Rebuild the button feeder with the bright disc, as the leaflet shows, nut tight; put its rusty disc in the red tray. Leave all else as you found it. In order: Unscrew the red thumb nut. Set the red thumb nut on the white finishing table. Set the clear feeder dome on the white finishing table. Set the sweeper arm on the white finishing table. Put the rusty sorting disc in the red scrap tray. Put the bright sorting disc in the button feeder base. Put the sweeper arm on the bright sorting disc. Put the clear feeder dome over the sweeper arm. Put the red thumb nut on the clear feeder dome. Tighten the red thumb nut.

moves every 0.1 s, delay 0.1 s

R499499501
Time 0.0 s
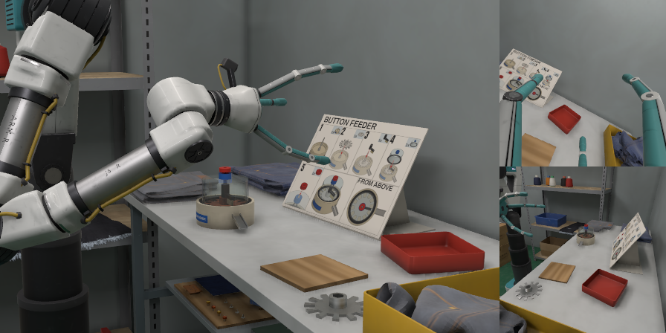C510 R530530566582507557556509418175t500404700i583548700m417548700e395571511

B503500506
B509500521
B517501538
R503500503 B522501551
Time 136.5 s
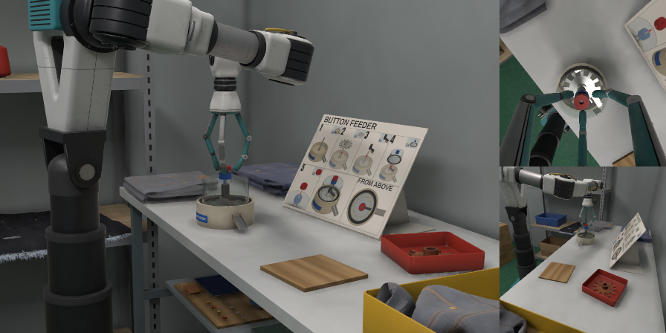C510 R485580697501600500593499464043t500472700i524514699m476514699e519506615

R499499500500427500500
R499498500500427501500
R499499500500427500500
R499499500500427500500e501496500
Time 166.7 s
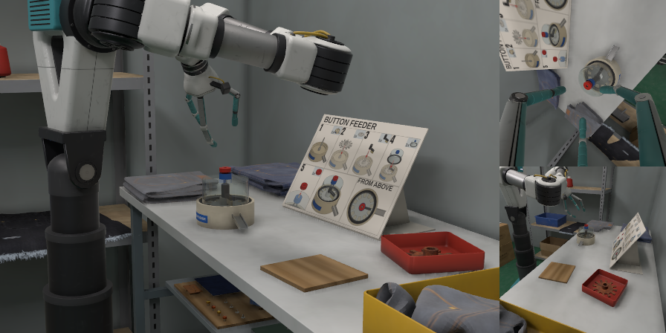C510 R480551679521575563411541480079t500454700i540523700m460523700e535509580

R498497497
R498498499501499499500
R498499500
hold
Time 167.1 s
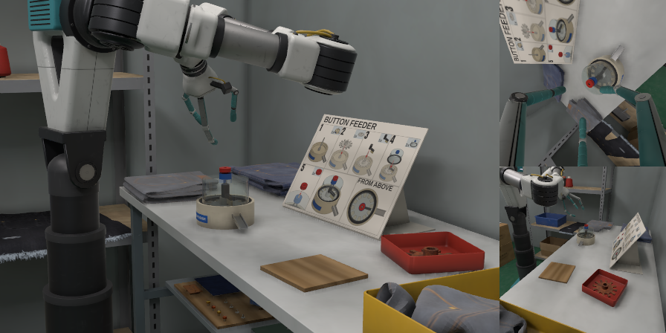C510 R480550679521573565413544479079t500454700i540523700m460523700e535509579

hold
hold
hold
hold
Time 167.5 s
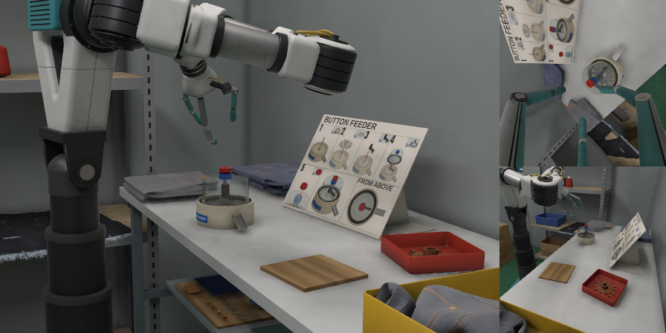C510 R480550679521573565413544479079t500454700i540523700m460523700e535509579

hold
hold
hold
hold
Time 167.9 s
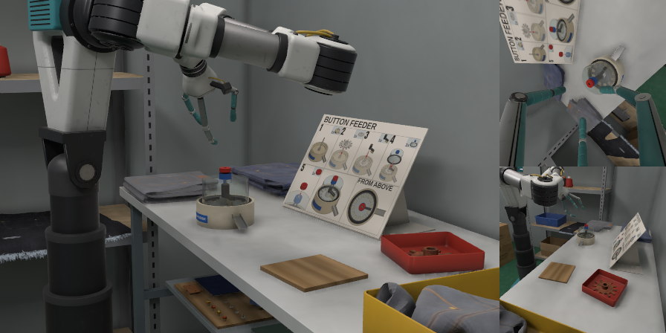C510 R480550679521573565413544479079t500454700i540523700m460523700e535509579

done
